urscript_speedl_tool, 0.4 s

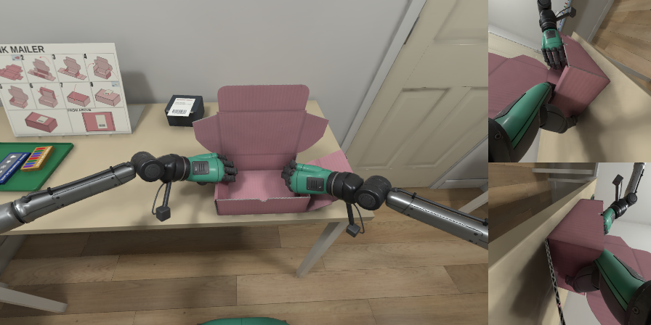R 149 480 380, -8 57 82, -100 0 -9, 0, tips 10 42 124, 21 57 126, 3 54 125, -12 53 121, -28 52 109. L -70 487 371, 15 87 47, -98 19 -4, 31, tips 15 -35 124, 21 -83 126, 4 -78 125, -13 -73 122, -27 -69 110. Base. Head -2 41. Camera 1289, 0 74 67, 100 0 0

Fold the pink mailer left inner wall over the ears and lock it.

speedl(in_tool([-0.001, 0.000, -0.001, 0.00, 0.00, 0.00]), a=5) # right
rq_move(255) # right
set_thumb([0.000, 0.000, 0.000]) # right
set_index([0.000, 0.000, 0.000]) # right
set_middle([0.000, 0.000, 0.000]) # right
set_ring([0.000, 0.000, 0.000]) # right
set_little([0.000, 0.000, 0.000]) # right
speedl(in_tool([-0.001, 0.001, -0.001, 0.01, -0.01, -0.01]), a=5) # left
rq_move(187) # left
set_thumb([0.001, -0.011, -0.002]) # left
set_index([0.000, 0.004, 0.000]) # left
set_middle([0.000, 0.002, 0.000]) # left
set_ring([-0.001, -0.005, 0.000]) # left
set_little([-0.001, -0.019, 0.001]) # left
set_base([0.000, 0.000, 0.000])
set_head([0.00, 0.00])
